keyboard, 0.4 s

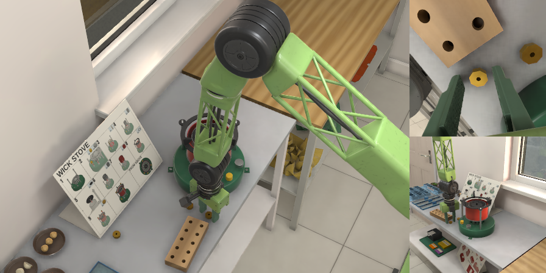R 19 1440 953, 1 100 0, -73 1 69, 38. Base. Camera 1445, 0 75 66, 100 0 0

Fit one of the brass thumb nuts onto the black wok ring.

> f7
